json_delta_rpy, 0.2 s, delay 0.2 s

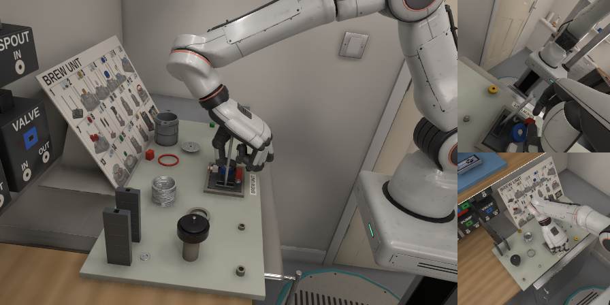R 516 62 912, -1 0 -100, -99 -11 0, 9, tips 24 45 154, 25 87 157, 9 63 97, -14 58 87, -31 57 78. Base. Camera 497 716 1342, 7 -86 -51, -98 -15 12

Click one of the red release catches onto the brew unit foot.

{"arm": {"position": {"x": 0.0, "y": 0.5, "z": 2.2}, "grip": 0.06, "middle": {"middle_x": -1.0, "middle_y": -0.2, "middle_z": 4.3}, "ring": {"ring_x": 0.2, "ring_y": -0.3, "ring_z": 1.3}}}
